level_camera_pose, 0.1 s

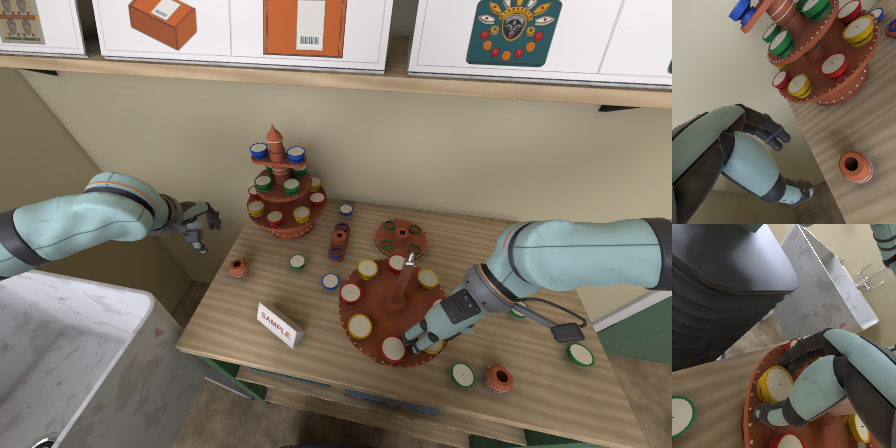R 147 425 137, 0 100 0, -96 0 -29, 46, tips 13 11 104, 18 69 106, 3 69 105. L -263 404 335, 0 100 0, -5 0 -100, 49, tips 13 -9 104, 18 -70 106, 3 -70 105. Base. Camera 1288, -1 74 67, 100 1 0
R537606284500600500404500471046t500500500i500500500m500500500 L434601334500600500495500400049t500500500i500500500m500500500 B500500500

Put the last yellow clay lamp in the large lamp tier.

R537606284500600500404500471049t500498500i500502500m500502500 L434601334500600500495500400048i500501500m500501500
